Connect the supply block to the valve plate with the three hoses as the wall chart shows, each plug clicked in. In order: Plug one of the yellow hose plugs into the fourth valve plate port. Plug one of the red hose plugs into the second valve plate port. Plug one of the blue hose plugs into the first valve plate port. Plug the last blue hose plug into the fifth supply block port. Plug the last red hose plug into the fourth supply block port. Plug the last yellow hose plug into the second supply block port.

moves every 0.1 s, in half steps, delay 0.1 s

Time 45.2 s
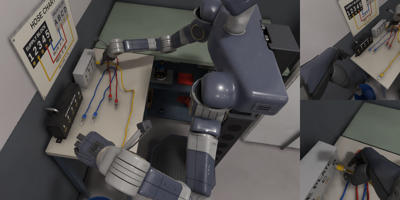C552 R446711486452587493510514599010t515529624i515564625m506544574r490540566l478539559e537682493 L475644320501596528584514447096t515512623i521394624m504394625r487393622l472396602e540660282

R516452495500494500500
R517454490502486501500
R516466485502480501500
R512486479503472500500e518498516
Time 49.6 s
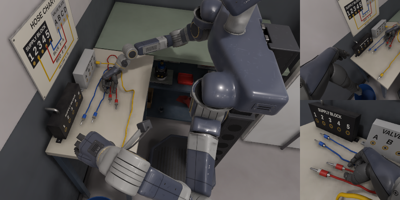C552 R460721439504587450400500493009t516530625i515563625m506544575r490540566l479539559e554680504 L475644320501596527584514447096t515512623i521394624m504394625r487393622l472396602e540660282

hold
Rt498500499
hold
Rt498505499i500497500
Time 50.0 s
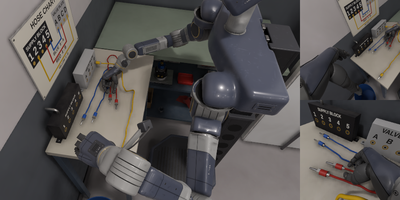C552 R460722439504587450400500493009t517530624i515563625m506544575r490540566l479539559e553680504 L475644320501596527584514447096t515512623i521394624m504394625r487393622l472396602e540660282

Rt498504500i500497500
Ri500496500
Rt499503500i500496500
Rt499504500i501496500
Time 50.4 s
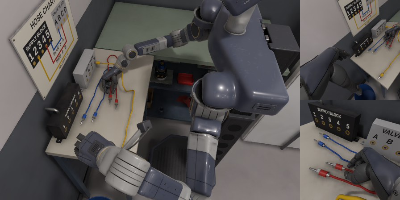C552 R460722439503587450400500493004t516533624i516560625m506544574r490540566l479539559e553680504 L475644320501596528584514447096t515512623i521394624m504394625r487393622l472396602e540660282

Ri501496500
Rt499504500i501496500
Rt498505500i500496500
Rt498505500i500495500
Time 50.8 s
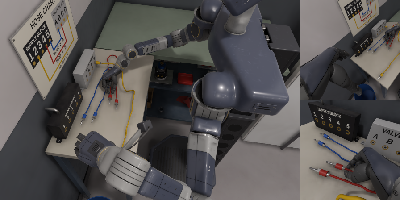C552 R460722439504587450400500493000t517536625i517555626m506544574r490540566l479539559e553680504 L475644320501596527584514447096t515512623i521394624m504394625r487393622l472396602e540660282

Rt498506499i500495499
Rt498508499i501494498
Rt499511497i502491497
R503506500t501526489i505476489m500500497r500500497l500500498
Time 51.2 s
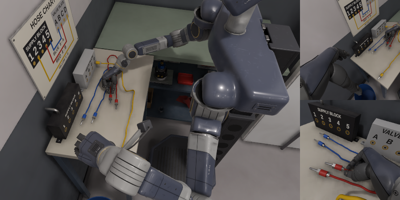C552 R460721439504587450400500493000t517537626i516555626m506544575r490540566l479539559e553680504 L475644320501596527584514447096t515512623i521394624m504394625r487393622l472396602e540660282

Rt503538480i507462479
Rt504542476i509459474m500500497r500500497l501500497
Rm500500497r500500497
Rt504543476m500500497r500500497l501500498
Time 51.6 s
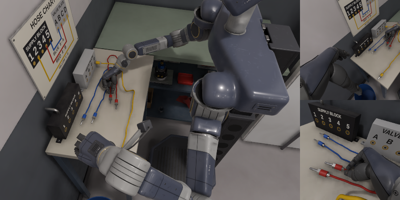C552 R460722439503587450400500493000t517537625i516553626m506544571r490540563l479539557e553680504 L475644320501596528584514447096t515512623i521394624m504394625r487393622l472396602e540660282

R503502500m500500497r500500497l500500498
R503494500i509459474m500500497r500500497l500500498
R503480500m500500497l500500498
R502464501t504541478i508462477m500500497r500501497l500501498
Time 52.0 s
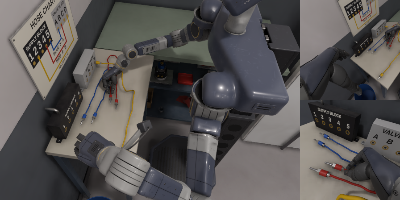C552 R460721439504587450400501493000t516537625i516553626m506544567r490540559l479539554e553679505 L475644320502596528584514447096t515512623i521394624m504394625r487393622l472396602e540660282

R502458501t502533485i506468484m500500497l500501498
R503464500t501526490i504476490m500500497r500501498l500501498e489482512
R503480500t501524491i504478491m500501498r500501498e491486509
R502492501t501526491l500501499e496496502
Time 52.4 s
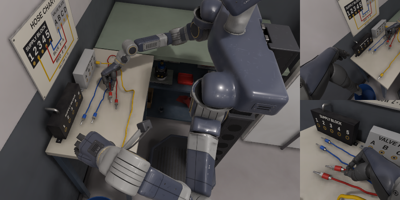C552 R460713439504587450400500493000t517536626i517552626m506544563r490541557l478541551e552676507 L475644320501596528584514447096t515512623i521394624m504394625r487393622l472396602e540660282

Rt500526490r499502499
Rl500501500
hold
hold
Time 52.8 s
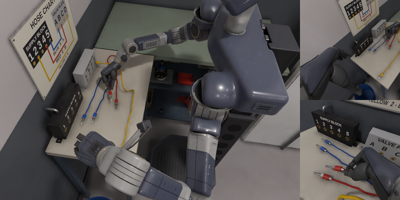C552 R460713439504587450400500493000t516536626i516552626m506545563r490543556l478542551e552677507 L475644320501596528584514447096t515512623i521394624m504394625r487393622l472396602e540660282

hold
hold
hold
R503482507500510497500
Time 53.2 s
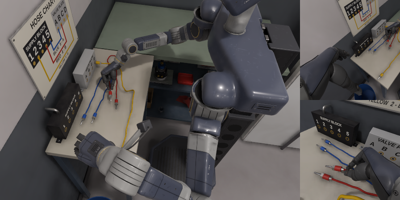C552 R460713439504587450400500493000t516536626i516552626m506545563r490543556l478542551e552677507 L475644320501596527584514447096t515512623i521394624m504394625r487393622l472396602e540660282

R501464513500522493500
R501454516500528490500
R501452516498530489500
R500458517498532489500t501528489i504476489
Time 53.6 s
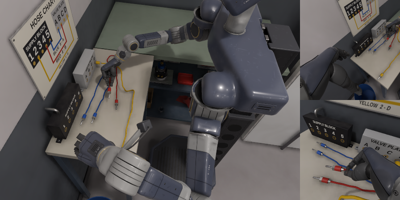C552 R460705441500586450401506510000t516536626i516552626m506545563r490543556l478542551e551676507 L475644320501596527584514447096t515512623i521394624m504394625r487393622l472396602e540660282

R501468516497534490500t501527490i504478490
R501480516497534490500t502530488i505474488e490498497
R501492516495532489500t501525490i504477490e490500497
R501498516494532491500i504477490e492504494
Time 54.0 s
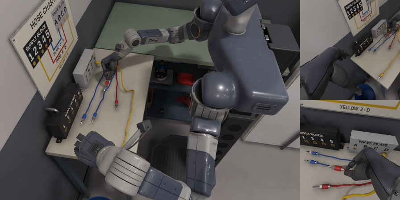C552 R459699445494585448407514535000t516537626i516553626m506545563r490543556l478542551e549676506 L475644320501596528584514447096t515512623i521394624m504394625r487393622l472396602e540660282

R503498517494532491500
R501498518495532489500
R501500516495532489500
R501500516494532491500
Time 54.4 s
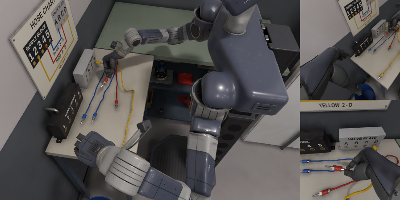C552 R459699448487584447421523556000t516536626i516553626m506545563r490543556l478542551e547677504 L475644320501596527584514447096t515512623i521394624m504394625r487393622l472396602e540660282

R503500517494532491500
R501500518493532493500
R501500516492532494500e491504491
R503500517490532493500e492502494
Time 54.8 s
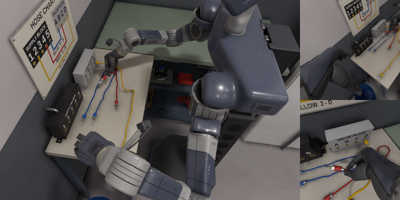C552 R458699452479582447439531572000t516536626i516553626m506545563r490543556l478542551e545679502 L475644320501596527584514447096t515512623i521394624m504394625r487393622l472396602e540660282

R503500517490532493500
R501500516491532496500
R501500516491532496500
R503500517491532496500
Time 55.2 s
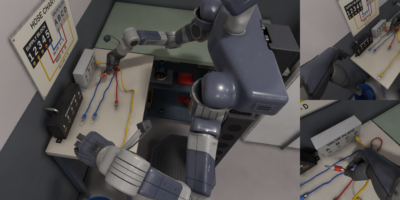C552 R458699455469579447460539583000t516536626i516553626m506545563r490543556l478542551e544681499 L475644320501596528584514447096t515512623i521394624m504394625r487393622l472396602e540660282

R503500517491532496500
R503506517489532495500e494504491
R503510517488534496500e499506492
R501514516490532497500
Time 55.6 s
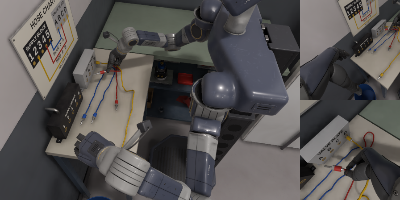C552 R458700459459576450483547586000t516536626i516553626m506545563r490543556l478542551e544683497 L475644320501596528584514447096t515512623i521394624m504394625r487393622l472396602e540660282

R501518516491532499500
R502522514490532500500
R501522513490528500500
R496524512492522501500
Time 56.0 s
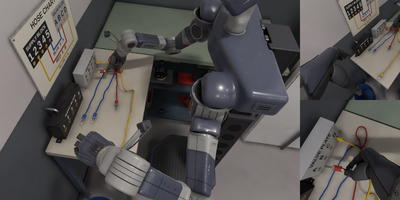C552 R457704462448573456505554584000t516536626i516553626m506545563r490543556l478542551e546686493 L475644320501596528584514447096t515512623i521394624m504394625r487393622l472396602e540660282

R492526511494514501500
R490522507497508500500
R492516504
R496508502
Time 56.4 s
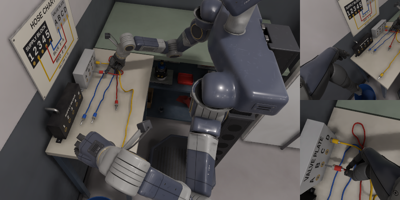C552 R455709464443571459512557581000t516536626i516553626m506545563r490543556l478542551e546688491 L475644320501596528584514447096t515512623i521394624m504394625r487393622l472396602e540660282

Re495494506
hold
hold
R502500501
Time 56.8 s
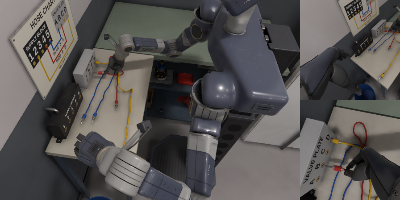C552 R454710464443571459513557581000t516536626i516553626m506545563r490543556l478542551e546687492 L475644320501596528584514447096t515512623i521394624m504394625r487393622l472396602e540660282

hold
hold
hold
hold
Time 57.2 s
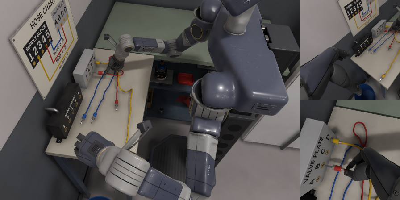C552 R454710464443571459512557581000t516536626i516553626m506545563r490543556l478542551e546688491 L475644320501596528584514447096t515512623i521394624m504394625r487393622l472396602e540660282

hold
hold
hold
hold
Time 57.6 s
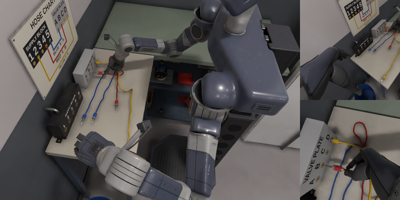C552 R454710464443571459512557581000t516536626i516553626m506545563r490543556l478542551e546688491 L475644320501596528584514447096t515512623i521394624m504394625r487393622l472396602e540660282

hold
hold
hold
hold
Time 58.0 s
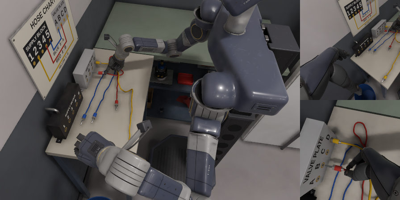C552 R454710464443571459512557581000t516536626i516553626m506545563r490543556l478542551e546688491 L475644320501596528584514447096t515512623i521394624m504394625r487393622l472396602e540660282

hold
R498502499
R494506498
R490506500
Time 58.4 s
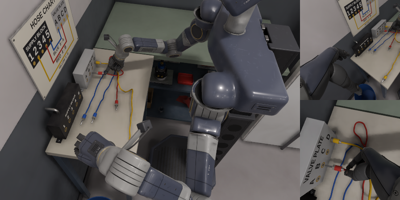C552 R453711464443571459512557581000t516536626i516553626m506545563r490543556l478542551e545687491 L475644320501596528584514447096t515512623i521394624m504394625r487393622l472396602e540660282

R487504501
R487504498500504503500
R486504495501508506500
R483506493501512508500
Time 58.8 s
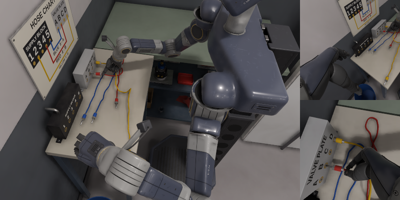C552 R450712463441570461514557581000t516536626i516553626m506545563r490543556l478542551e543687490 L475644320501596527584514447096t515512623i521394624m504394625r487393622l472396602e540660282

R480506493502512511500
R474504496501508508500
R464502501t502529488i505474488
R464502506t503533485i506470485
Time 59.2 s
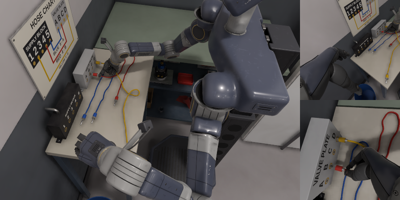C552 R445714462436568465516557581000t515537626i516553626m506545563r490543556l478542551e540687488 L475644320501596528584514447096t515512623i521394624m504394625r487393622l472396602e540660282

R464496509t504537483i507466482e475482507
R473494507t507538480i508463478
Rt512538479i509460475
Rt512538478i509459473
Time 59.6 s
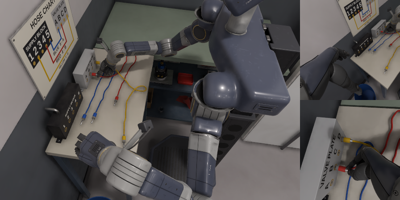C552 R441714463436568465517557581000t508544623i516553626m506545563r490543556l478542551e537685489 L475644320501596527584514447096t515512623i521394624m504394625r487393622l472396602e540660282

hold
R493496503
Rt513536479i510457473
hold
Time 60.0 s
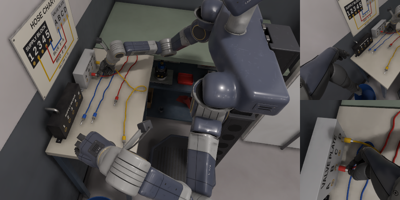C552 R441713463436568465517557580000t507545622i516555626m506545563r490543556l478542551e537685489 L475644320501596528584514447096t515512623i521394624m504394625r487393622l472396602e540660282

Rt512535480i509459475
R498496503498494499500t511525487i507467482m500499503r500499502l500499501
R502496501499488494500t509505497i502488494m500499506r500499504l501498505
R502494501500486493500t508490502i500504499m500498508r500498508l501497506
R503494502499488494500t509488502i500506499m500500504r500499505l501498506
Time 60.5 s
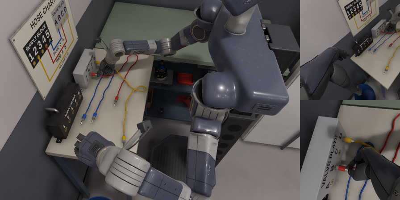C552 R441713462440570461514557581000t507543622i516556626m506544567r490541559l478540554e536683490 L474644320502596528584514447096t515512623i521394624m504394625r487393622l472396602e540660282

R503494502t510488503i500505499m500500502
R502496501498498499500t504494501i499504499m500500502r500500502
Rt500499500i499501500m500500502l500500501
Rm500500502r500500502l500500501
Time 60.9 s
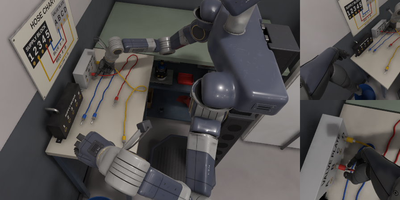C552 R441713462443571459513557581007t517531625i516562625m506543572r490540564l479539559e535683491 L475644320501596528584514447096t515512623i521394624m504394625r487393622l472396602e540660282

Rm500500502r500500502
Rt499501500i500499500m500500502
hold
hold
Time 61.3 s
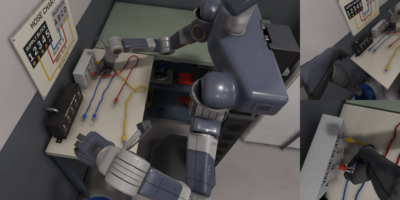C552 R441713462443571458513557581005t515532624i515561625m506543574r490540566l478539559e535683491 L475644320501596528584514447096t515512623i521394624m504394625r487393622l472396602e540660282

hold
hold
hold
hold
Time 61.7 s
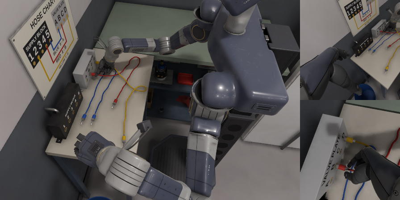C552 R441713462443571458513557581005t515532624i515561625m506543574r490540566l478539559e535683491 L475644320501596528584514447096t515512623i521394624m504394625r487393622l472396602e540660282

hold
hold
hold
hold
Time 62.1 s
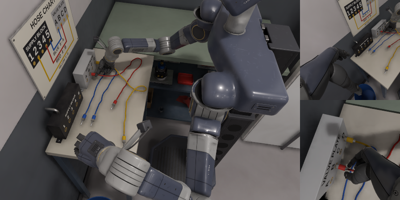C552 R441713462443571458513557581005t515532624i515561625m506543574r490540566l478539559e535683491 L475644320501596528584514447096t515512623i521394624m504394625r487393622l472396602e540660282

hold
hold
hold
hold
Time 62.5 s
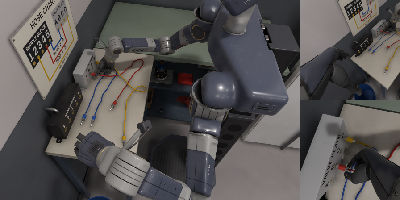C552 R441713462443571458513557581005t515532624i515561625m506543574r490540566l478539559e535683491 L475644320501596528584514447096t515512623i521394624m504394625r487393622l472396602e540660282

hold
hold
hold
hold
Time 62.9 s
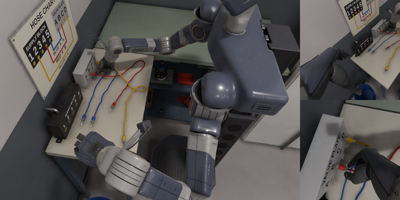C552 R441713462443571458513557581005t515532624i515561625m506543574r490540566l478539559e535683491 L475644320501596528584514447096t515512623i521394624m504394625r487393622l472396602e540660282

hold
hold
hold
hold
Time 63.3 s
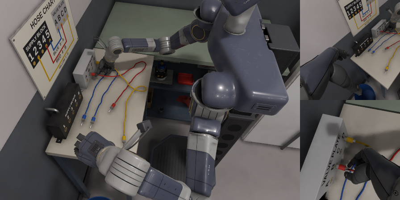C552 R441713462443571458513557581005t515532624i515561625m506543574r490540566l478539559e535683491 L475644320501596528584514447096t515512623i521394624m504394625r487393622l472396602e540660282

hold
hold
hold
Rt500503500i500498500
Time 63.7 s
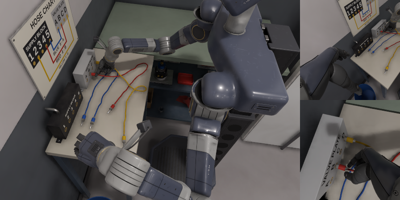C552 R441713462443571458513557581005t515532624i515561625m506543574r490540566l478539559e535683491 L475644320501596528584514447096t515512623i521394624m504394625r487393622l472396602e540660282

Rt500505500i501496500
Rt500505500i501496500
Rt500505500i500497500
Rt500505500i500501500
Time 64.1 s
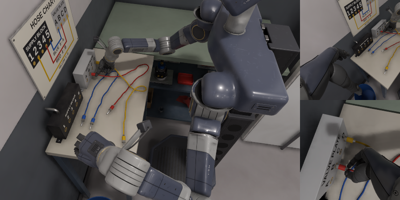C552 R441713462443571458513557581000t515537625i516559626m506543574r490540566l478539559e535683491 L475644320501596528584514447096t515512623i521394624m504394625r487393622l472396602e540660282

Rt501511496i502488496m500500499r500500499
Rt503525488i505474488m500500497r500500497l501501498
R503500502t505538478i508461477
Ri508462477m500500497r500500497l501501497
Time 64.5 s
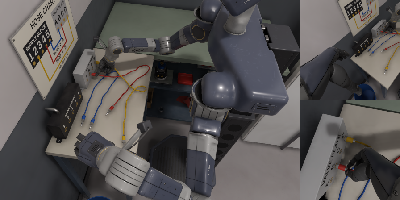C552 R441713462443571458513557581000t515539624i516557625m506544572r490540564l479539558e536683491 L475644320501596528584514447096t515512623i521394624m504394625r487393622l472396602e540660282

R494500501t505537480i508464479m500500497r500500497
R483502503t504530485i506470485m500500497l500500498
R475502504t502522490i504477490m500500497r500500497l500500498
R466502505t503524489i505476489m500500497l500500498
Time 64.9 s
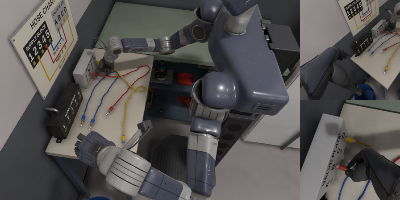C552 R441713462444572458513557581000t515539624i516557625m507544569r490540561l479540555e534682490 L475644320501596528584514447096t515512623i521394624m504394625r487393622l472396602e540660282

R469502505t505528487i506472486m500500497r500501497l500501498
Rt508532485i507468483m500500497r500501497l500501498
Rt509535482i508465480m500500497l500501498
Rt509538479i508462477r500501498l500501498
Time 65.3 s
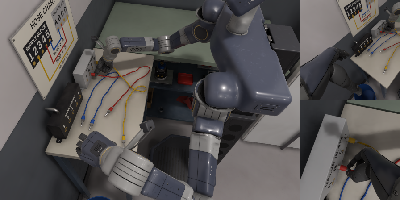C552 R440713463445572458514557581000t511539624i516557625m507544565r490541557l478541552e532681490 L476644320501596528584514447096t515512623i521394624m504394625r487393622l472396602e540660282

Rm500501498
Rr500501499
Rr499501499
hold
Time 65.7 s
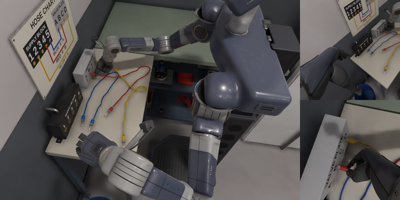C552 R440713463445572458514557581000t511540623i516557625m507545563r490542556l478542551e532681490 L476644320501596528584514447096t515512623i521394624m504394625r487393622l472396602e540660282

hold
hold
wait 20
R496502502e508502506
R516500499
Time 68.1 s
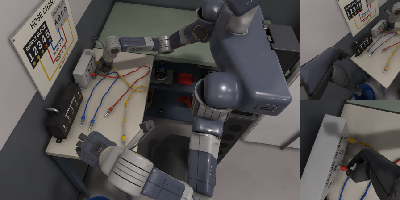C552 R440712463444572459513557581000t511540623i516557625m507545563r489543556l478542551e533681491 L476644320501596528584514447096t515512623i521394624m504394625r487393622l472396602e540660282

R514502498
R511502495t508533483i507467481r500501500
R510500497t507528487i505472486m500500501r500500501
R508500496500498500500t506524490i504478489m500500502r500500502l501500501
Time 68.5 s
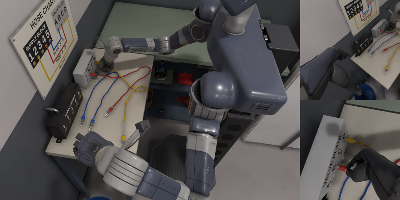C552 R441712463443571459513557581000t512539624i517554625m507545563r490543556l478542551e535683491 L474644320502596527584514447096t515512623i521394624m504394625r487393622l472396602e540660282

Rt505519493i503483493m500499503r500499502l501499502
Rt504514496i502488496m500499503r500499502l501499502
Rt502508498i499494498m500499503r500499503l500499503
Rt501508497m500500503r500499503
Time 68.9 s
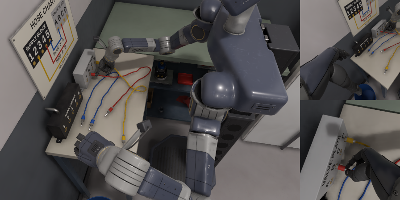C552 R441712463443571459512557581000t514539625i518555626m507544566r490542559l478541553e536683491 L475644320501596527584514447096t515512623i521394624m504394625r487393622l472396602e540660282

Rt501509497i499492497m500500503r500499503l500499503
hold
Rm500500502
Rt501507498i501494498r500500501l501500501
R504502498t501500499i500501499m500500502r500500502l501500502
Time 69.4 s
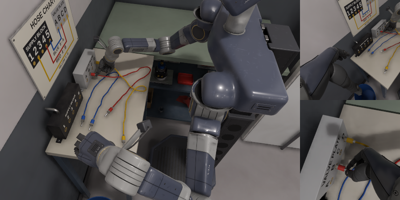C552 R441712463443571459512557581000t514538625i516555625m507544570r490541562l478540556e536683491 L475644320502596527584514447096t515512623i521394624m504394625r487393622l472396602e540660282

Rt501494500i499507500m500499503l501499502
Rt500492500i499508500m500499503r500500502l500500502
Rt500492500i499507500m499500502r500500502l500500502
Rt500496500r500500502
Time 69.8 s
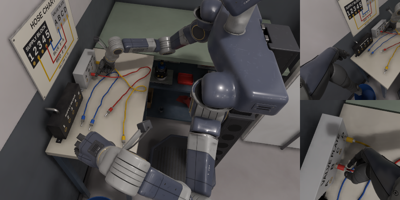C552 R442713462443571458512557581007t515531624i515562625m506543574r490541565l479539559e536683491 L475644320501596528584514447096t515512623i521394624m504394625r487393622l472396602e540660282

Ri500501500
hold
R503496502
R506492502
